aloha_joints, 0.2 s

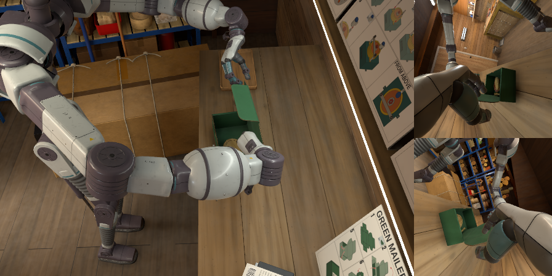R joints 89 47 -98 69 -22 71 38, 740 -203 193, 31 59 -74, -65 70 29, 23, tips 22 28 153, 22 89 155, 9 54 93. L joints 53 52 -47 92 119 -64 -118, 678 188 182, 48 -49 -73, 56 81 -17, 47, tips 21 -25 154, 34 -92 155, 9 -92 155. Torso joints 561. Base. Camera 693 -1173 1278, -9 68 -73, 100 7 -5
[0.920, 0.899, -0.829, 1.607, 2.078, -1.123, -2.063, 0.39, 0.021, -0.025, 0.154, 0.034, -0.092, 0.155, 0.009, -0.092, 0.155, 1.547, 0.814, -1.717, 1.196, -0.384, 1.245, 0.659, 0.19, 0.022, 0.028, 0.153, 0.022, 0.089, 0.155, 0.009, 0.054, 0.093, 0.561, 0.000, 0.000, 0.000]

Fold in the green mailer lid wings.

[0.919, 0.900, -0.828, 1.607, 2.080, -1.123, -2.064, 0.39, 0.022, -0.025, 0.154, 0.034, -0.092, 0.155, 0.009, -0.092, 0.155, 1.550, 0.705, -1.712, 1.027, -0.449, 1.427, 0.504, 0.19, 0.021, 0.028, 0.153, 0.023, 0.089, 0.155, 0.009, 0.054, 0.092, 0.561, 0.000, 0.000, 0.000]
